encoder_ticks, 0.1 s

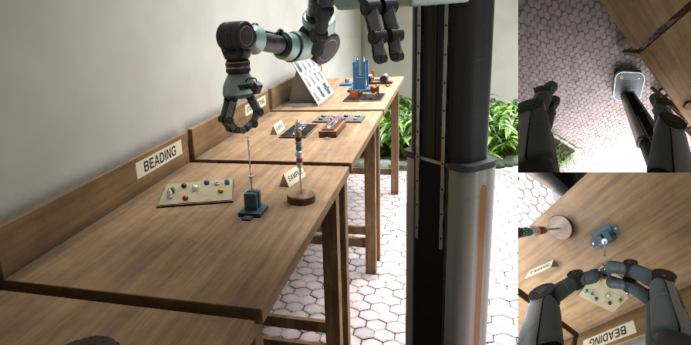R joints -27 33 135 30 -102 9, 274 -302 209, 0 1 -100, 97 25 0, 6, tips 0 -14 129, 12 9 130, -12 9 130. L joints -18 137 122 123 -51 118, 411 361 449, 0 0 -100, 0 -100 0, 126, tips 0 75 145, 12 -74 147, -12 -74 147. Torso joints 926. Base. Camera 819 946 501, -41 -87 -28, -90 44 -7
1746,2425,3582,2392,889,2147,6,0,-14,129,12,9,130,-12,9,130,1843,3604,3432,3450,1466,3385,126,0,75,145,12,-74,147,-12,-74,147,926,0,0,2048

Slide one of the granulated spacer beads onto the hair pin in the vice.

1749,2347,3592,2326,851,2100,3,0,-13,128,12,8,130,-12,7,129,1841,3607,3432,3453,1468,3384,126,0,75,145,12,-74,147,-12,-74,147,927,0,0,2048
